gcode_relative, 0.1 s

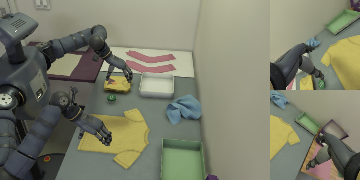R 452 -261 252, 0 0 -100, 100 1 0, 96, tips 15 -12 123, 21 105 124, 4 106 125, -13 106 122, -28 104 103. L 485 130 269, 0 0 -100, -100 1 0, 96, tips 15 12 123, 21 -105 124, 4 -106 125, -12 -106 122, -28 -104 103. Base. Camera 686 -963 1042, -8 79 -60, 99 11 1

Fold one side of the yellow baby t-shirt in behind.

T1 G91 G1 X-2.0 Y8.2 Z-1.8 A0.0 B0.0 C1.3 S79.5
T1 M100 (thumb) 0.0 1.4 0.1
T2 G91 G1 X1.3 Y1.8 Z-1.7 A0.0 B0.0 C-1.4 S79.5
T2 M100 (thumb) 0.0 -1.5 0.2
